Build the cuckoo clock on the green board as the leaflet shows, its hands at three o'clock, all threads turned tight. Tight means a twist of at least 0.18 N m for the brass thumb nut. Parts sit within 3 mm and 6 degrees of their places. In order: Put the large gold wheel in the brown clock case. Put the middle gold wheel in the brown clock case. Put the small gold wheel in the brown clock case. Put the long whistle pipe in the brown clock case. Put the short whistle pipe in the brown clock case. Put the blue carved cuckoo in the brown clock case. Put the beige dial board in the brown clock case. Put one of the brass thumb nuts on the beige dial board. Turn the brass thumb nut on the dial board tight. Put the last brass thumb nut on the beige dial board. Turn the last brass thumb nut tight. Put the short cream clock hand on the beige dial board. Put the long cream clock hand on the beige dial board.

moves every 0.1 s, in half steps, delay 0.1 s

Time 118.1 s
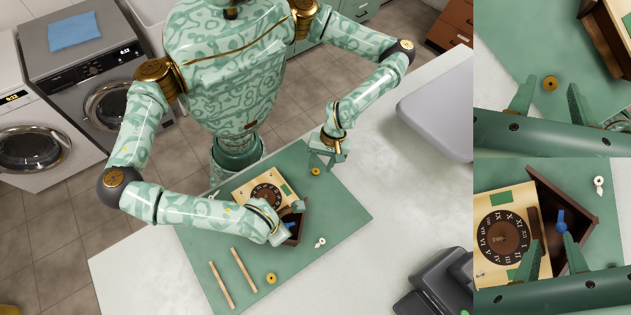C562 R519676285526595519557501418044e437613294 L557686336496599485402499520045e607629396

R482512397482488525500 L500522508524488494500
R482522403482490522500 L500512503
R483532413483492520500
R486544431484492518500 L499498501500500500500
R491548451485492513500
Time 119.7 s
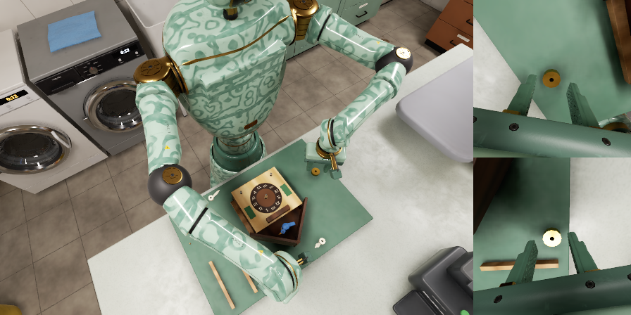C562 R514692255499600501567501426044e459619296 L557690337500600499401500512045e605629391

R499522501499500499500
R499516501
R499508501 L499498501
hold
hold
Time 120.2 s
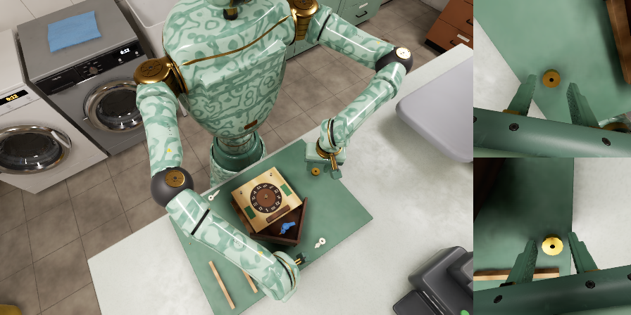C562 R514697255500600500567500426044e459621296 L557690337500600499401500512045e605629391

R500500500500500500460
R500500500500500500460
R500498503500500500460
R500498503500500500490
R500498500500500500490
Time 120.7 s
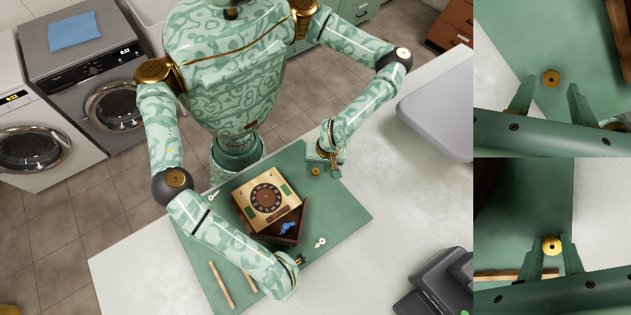C562 R514697255500600500567501426025e459621296 L557690337500600499401500512045e605629391

R500498500500500500490
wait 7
R499498501
hold
hold
R499484501
R500470503500498500500
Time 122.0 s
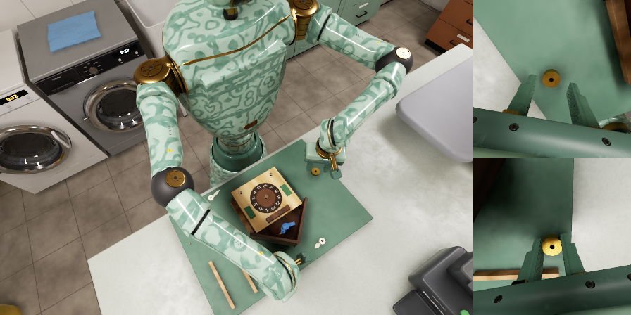C562 R514697255499600500567501426025e458621296 L557690337500600499401500512045e605629391

R495452510500488500500
R492440521500476500500
R486438538500468500500
R479444557501462501500
R474454575501456501500
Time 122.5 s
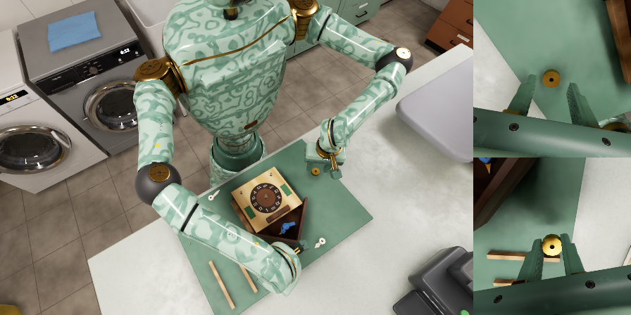C562 R512683260500600499580500440025e449610295 L557690337500600499401500512045e605629391

R469464588501450501500
R466472596503446500500
R466480599503446500500
R466486599501446501500
R466492599501444501500
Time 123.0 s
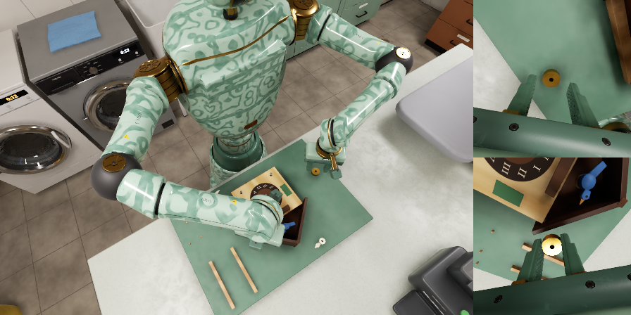C562 R503676284500600499598500482025e433602296 L557690337500600499401500512045e605629391

R466494599501446501500e469480507 Le500498500
R466498599501450501500
R469500593501456501500
R471504584501462501500
R479510560501472501500
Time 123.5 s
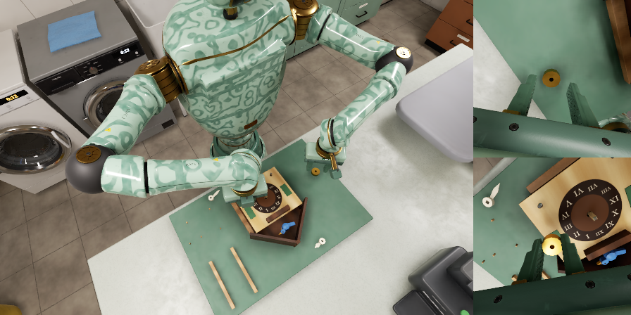C562 R495675309500600499596501527025e427598297 L557690337500600499401500512045e605629391

R488514535503482500500
R495512515
hold
hold
hold
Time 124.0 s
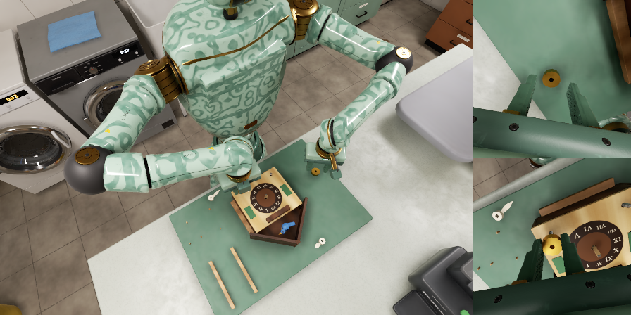C562 R492677315500600500593500537025e427599297 L557690337500600499401500512045e605629391

R497504503
R496510501
R496512501
R499512501
R501510501
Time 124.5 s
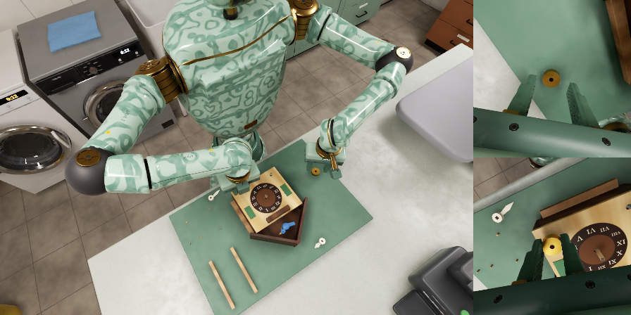C562 R492680315500600500593500537025e426601296 L557690337500600499401500512045e605629391

R501508501
hold
R499500501
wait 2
R500502500
R500506500
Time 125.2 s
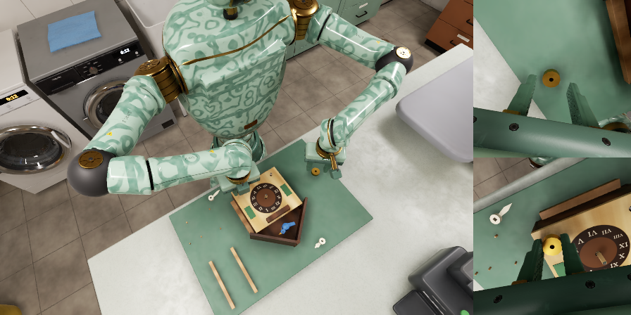C562 R492681316500600500593500537025e427602296 L557690337500600499401500512045e605629391

R500508500
R499506501500508500500
R499504501500548500500
R499500501500592500500
R499500501501614499500
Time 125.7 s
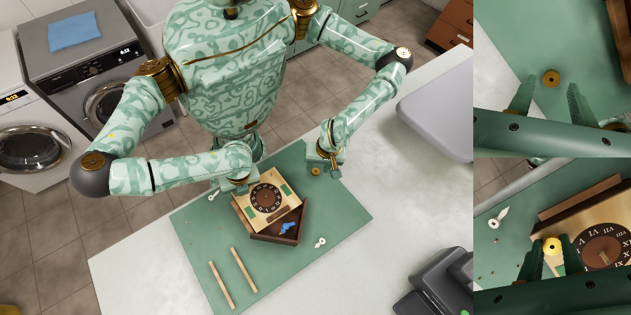C562 R492683315500600500599500515025e427604296 L557690337500600499401500512045e605629391

R499502501501620499500
R499502501500618500500
R499502501500620500500e499518499
R499502501501618499500
R499502501501620499500
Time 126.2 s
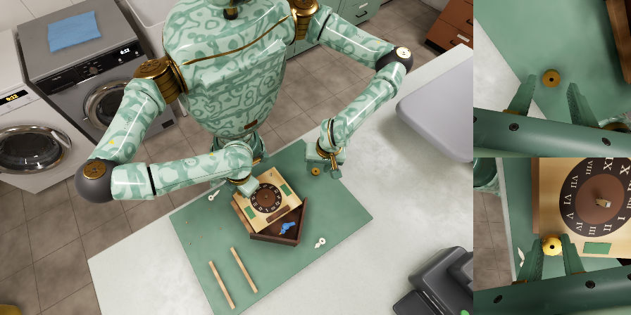C562 R492683315499600500558500419025e425610295 L557690337500600499401500512045e605629391

R499502501500620500500
R499502501500620500500
R499502501500620500500
R499502501500618500500
R497502503500618500500
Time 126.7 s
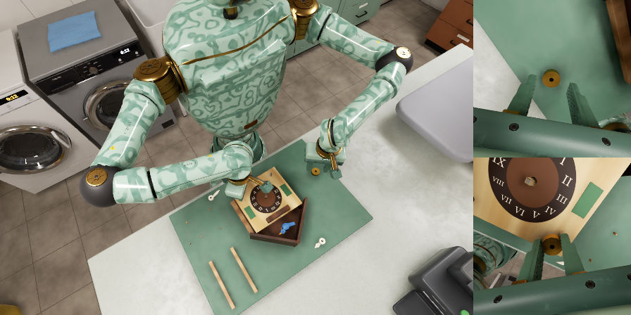C562 R492683315500600500453500412025e424617295 L557690337500600499401500512045e605629391

R497502503500618500500e497520500
R497502503500618500500
R497502503500618500500
R497502503501618499500
R500502503501620499500
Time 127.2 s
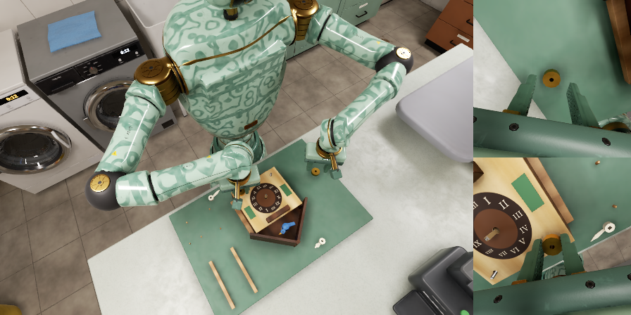C562 R492683315500600500400500501025e423623295 L557690337500600499401500512045e605629391

R500502503501620501500
R500502503503618500500
R500502503501618499500
R499502501500610500511e498522504
R499502501500570500500
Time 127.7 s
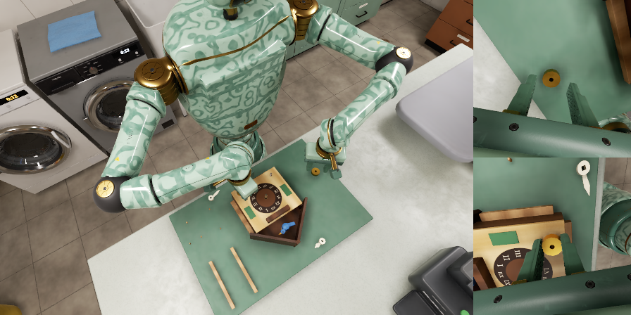C562 R492683315500600500455500589025e423630296 L557690337500600499401500512045e605629391

R500502503
R500500503500504500500
R501500501500492500500
R500498500500450500500
R499498501500406500500
